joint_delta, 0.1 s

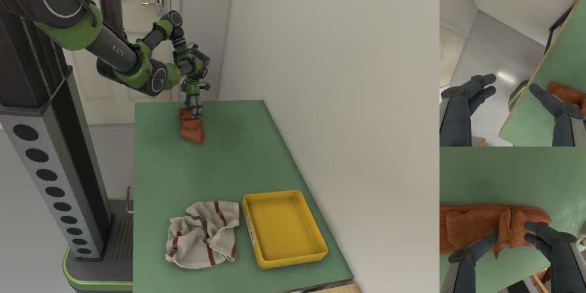R joints -63 35 44 15 -76 126, 338 252 897, 10 -44 -89, 42 -79 44, 36, tips 0 -27 145, 12 26 146, -12 26 146. L joints 62 -12 118 39 -112 70, 288 462 967, 12 16 -98, 54 -84 -7, 55, tips 0 37 145, 12 -36 146, -12 -36 146. Torso joints 768. Base. Camera 334 -711 1664, 11 71 -70, 99 -3 12

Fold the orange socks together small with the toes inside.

R483551428503527510499t500500500i500500500m500499500 L500500500500500500501t500500500i500500500m500499500 B500500500
